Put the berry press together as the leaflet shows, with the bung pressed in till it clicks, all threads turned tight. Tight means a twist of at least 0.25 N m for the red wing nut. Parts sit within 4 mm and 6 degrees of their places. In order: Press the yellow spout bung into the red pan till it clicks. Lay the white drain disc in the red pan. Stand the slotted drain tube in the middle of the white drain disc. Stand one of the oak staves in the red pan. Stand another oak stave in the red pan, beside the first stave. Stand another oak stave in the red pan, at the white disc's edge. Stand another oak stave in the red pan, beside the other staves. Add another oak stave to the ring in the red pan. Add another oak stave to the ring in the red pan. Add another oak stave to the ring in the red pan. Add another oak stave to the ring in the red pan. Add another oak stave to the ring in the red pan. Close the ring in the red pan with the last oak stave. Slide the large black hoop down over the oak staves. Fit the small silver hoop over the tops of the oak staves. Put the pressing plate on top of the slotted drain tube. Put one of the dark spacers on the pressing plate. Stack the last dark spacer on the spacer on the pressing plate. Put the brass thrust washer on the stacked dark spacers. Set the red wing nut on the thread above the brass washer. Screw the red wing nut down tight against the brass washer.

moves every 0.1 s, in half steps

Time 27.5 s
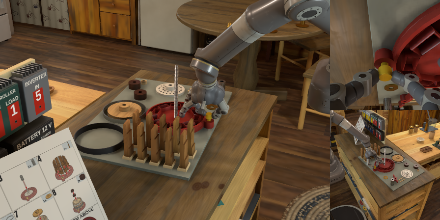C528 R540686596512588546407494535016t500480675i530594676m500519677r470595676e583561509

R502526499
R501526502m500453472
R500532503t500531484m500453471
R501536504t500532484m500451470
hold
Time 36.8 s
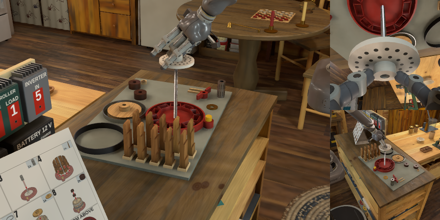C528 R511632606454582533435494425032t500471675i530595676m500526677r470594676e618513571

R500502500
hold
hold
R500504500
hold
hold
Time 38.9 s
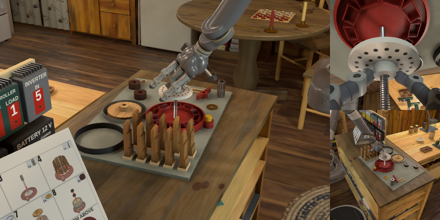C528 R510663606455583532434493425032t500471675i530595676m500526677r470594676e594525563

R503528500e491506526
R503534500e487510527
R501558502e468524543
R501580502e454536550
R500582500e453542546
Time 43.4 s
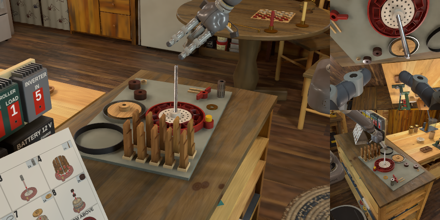C528 R526627615450583527444493417046t500465676i530625657m500534678r470623658e633510571

R526508533500490497500
R526510533500490497500
R527510535500490500500
R527510535500490500500
R526514536502490499500
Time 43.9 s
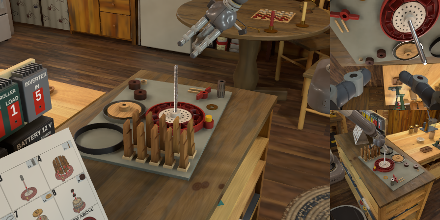C528 R533629624449583522452494412046t500465676i530625657m500534678r470623658e635510573

R526520536502488499500e505500515
R527522535500488500500e504500520
R532524541501488502500e505500524
R532524544501488502500
R528522539501490502500
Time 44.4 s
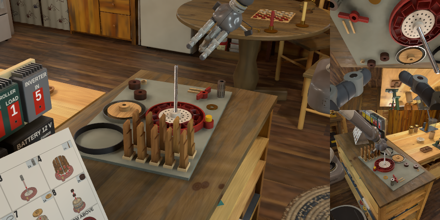C528 R538633631448583519459495409046t500465676i530625657m500534678r470623658e635510577

R519518528501492502500
R513514515500494500500
R510514512500496500500
R510514515500496500500
R513514515500496500500
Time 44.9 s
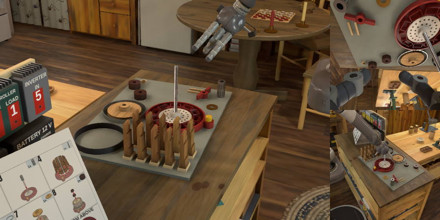C528 R542637637446583516464495407046t500465676i530625657m500534678r470623658e634511582

R512512514500496500500
R510514512502496499500
R510514512
R512514514500498500500e507502515
R512514514500496500500e515504524
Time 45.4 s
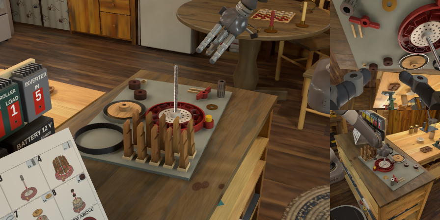C528 R545640641446583514467495406046t500465676i530625657m500534678r470623658e635512587

R513518518500494500500e520506533
R513520518500494500500e524508540
R516520518500494500500e527508540
R516520518501496502500e524510537
R514522519500496500500e522512534
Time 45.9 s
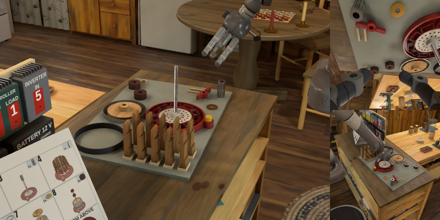C528 R549644646445583512472496404046t500465676i530625657m500534678r470623658e641515599

R514522519500494500500e519512534
R515522521500494500500e519512531
R522532529500492500500e528522547
R536554545500486500500e545542580
R543574556500484500500e555560598
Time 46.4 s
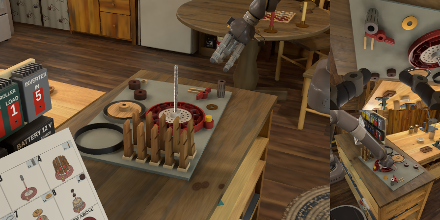C528 R556655655445583507482496402046t500465676i530625657m500534678r470623658e649522615

R536588548501488502500e548570599
R522588529503492500500e532568583
R509574511e513552558
R501550502e501532531
R500524497e498510510
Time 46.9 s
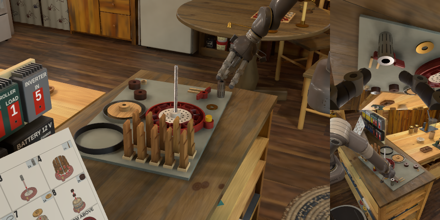C528 R560673660444583504487496401046t500465676i530625657m500534678r470623658e657540637

R500508497e497496497
Re496492493
hold
hold
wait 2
R500500500
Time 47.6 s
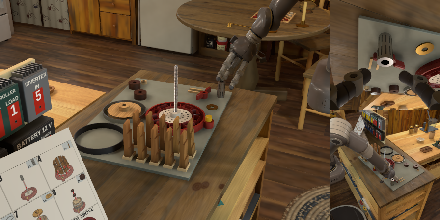C528 R560673660444583505487497401046t500465676i530625657m500534678r470623658e657540637

hold
hold
hold
R499528498498500501500
R499550498
R498552501
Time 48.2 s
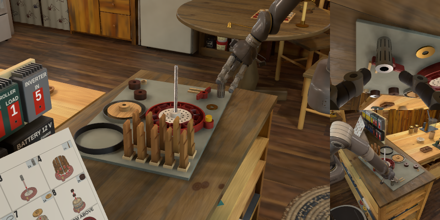C528 R560678660444583504487496401046t500465676i530625657m500534678r470623658e657544641

R500540500t500504500m500495500
R500524497t500511500m500488500
Rt500511500m500488500
Rt500511500m500488500
R500502500t500499500m500499499
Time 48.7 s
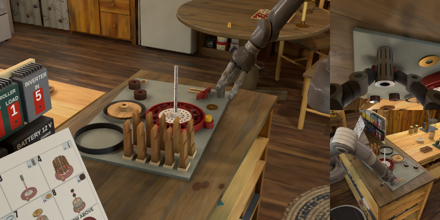C528 R560684660444583504487496401028t500473676i530625657m500525679r470623658e656548644

Rt500504498i500498502m500491496r500500499
Rt500509496i500493506m500482493r500496503
R500498500t500515495m500477491r500493506
R500472500t500514495i500492506m500479492r500493506
R496442495500502500500i500492506m500479492r500494504
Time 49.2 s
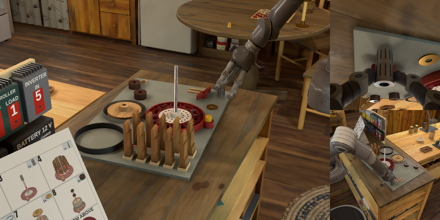C528 R560681660444583504487496401026t500473675i530618663m500523678r470615665e656546643

R483420480500508500500i500492506r500495504
R465410459500516500500i500492505r500495503
R448416442500524500500i500492505r500494504
R441432432500528500500i500492505
R449450444500524500500i500492505r500495503
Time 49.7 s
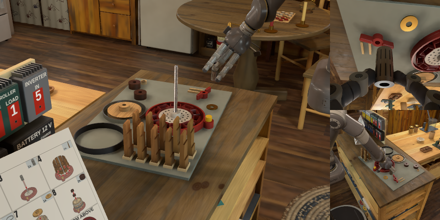C528 R550659648446583514470496405026t500473675i530606671m500523678r470606671e645525620

R462464459500518500500i500492505
R471472467500514500500
R471474469500514500500
R474478473500510500500r500498501
R483484480500506500500
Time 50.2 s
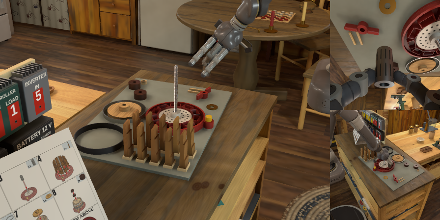C528 R541650639448583522456496410026t500473675i530598675m500523678r470603673e632516601

R492490491500504500500
R493494492500504500500
R491494492500504500500r500498501
R491494489500504500500
R492494491500504500500
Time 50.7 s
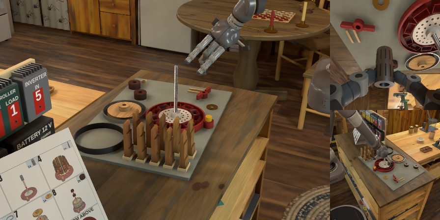C528 R538648636449583524452496412026t500473675i530598675m500523678r470600674e629514593

R493494492500504500500
R492494491500504500500
R492492491500504500500
R494494490502504499500
R494496490502504499500
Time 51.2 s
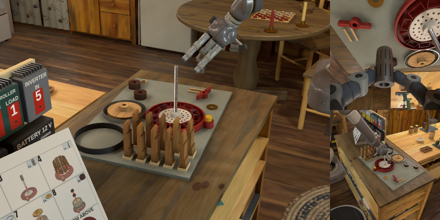C528 R536645634450583526449496414026t500473675i530598675m500523678r470600674e626513586

R492494491500504500500
R493494492500504500500
R496496493500504500500
R494496490500504500500
R492496491500504500500
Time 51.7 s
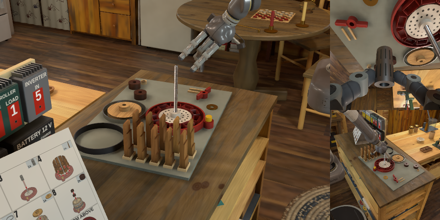C528 R534643631451583528446496416026t500473675i530598675m500523678r470600674e623513578

R492496491500504500500
R492494494500506500500
R491494492
R491496489500504500500
R492496494500506500500
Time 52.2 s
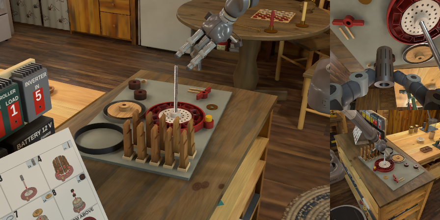C528 R531640628453583530442496419026t500473675i530598675m500523678r470600674e621512570

R491496492
R492496491502504499500e500500482
R491494492503506500500e501500480
R491494492e500500479
R489494491500504500500e499500477
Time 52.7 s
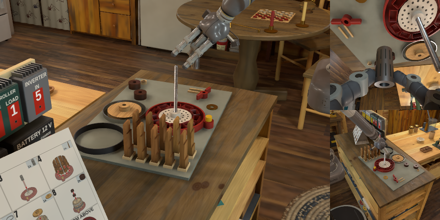C528 R529638626454583532439497421026t500473675i530598675m500523678r470600674e620513565

R489494491498506501500e500502479
R491494492
R491494492500504500500
R488492489500506500500
R480484477500508500500
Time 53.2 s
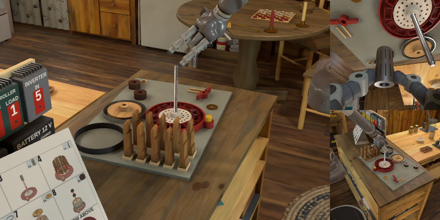C528 R526635622455583534435496424026t500473675i530598675m500523678r470600674e619513559

R472476471500512500500e499506456
R468472466502516499500e497506457
R467470465502516499500e497506460
R458462457500520500500
R447452445500526500500
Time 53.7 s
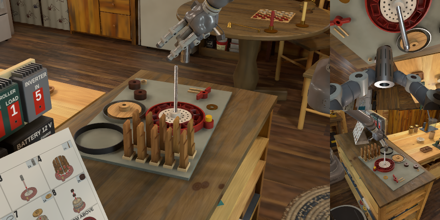C528 R517626613461583540424496435026t500473675i530598675m500523678r470600675e617516546

R454472450500522500500
R474510470500512500500
R491524492
hold
hold
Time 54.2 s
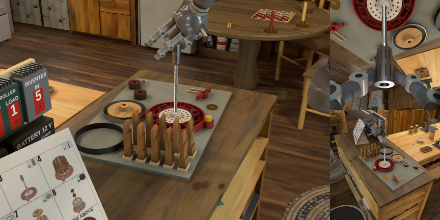C528 R510625606466583544417496444026t500473675i530598675m500523678r470600675e612521537

R500510500
R498520501
R498528501
R502532499
R503540500
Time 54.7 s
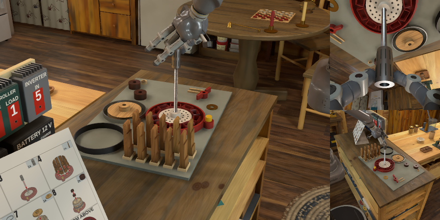C528 R510630606466583544417496444026t500473675i530598675m500523678r470600675e609522536

R500552500
R500568500
R500580500
R500584500
R500586500
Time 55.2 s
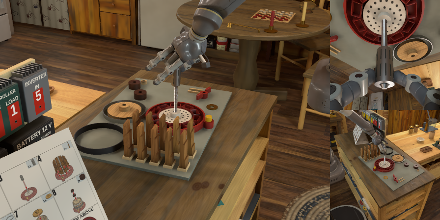C528 R510649606466583545417496444026t500473675i530598675m500523678r470600675e597529534

R503586500
R503584500
R502572499
R500560500
R500544500
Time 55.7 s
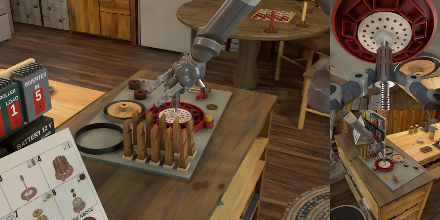C528 R510668606466583545417496444026t500473675i530598675m500523678r470600675e584540533

R500530500
R502516499
hold
hold
hold
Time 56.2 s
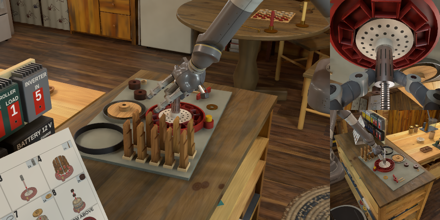C528 R511674606466583544418496444026t500473675i530598675m500523678r470600675e582542533

R500502500t500507498m500489497
Rt500501500m500499500
Rt500498500m500501500
Rt500497500m500502499
Rt500496500m500503499
